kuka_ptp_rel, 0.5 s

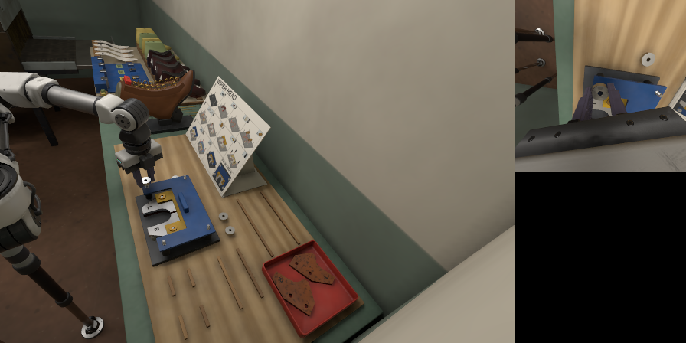R joints -104 109 71 136 64 88 -152, 505 156 103, 0 0 -100, 88 47 1, 27. Torso joints 571. Base. Camera 533 -443 649, 39 65 -65, 91 -40 15

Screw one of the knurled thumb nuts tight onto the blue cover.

PTP_REL {A1 0.02, A2 -0.41, A3 1.45, A4 0.64, A5 1.33, A6 -0.87, A7 -0.17}
GRIP(0.0)
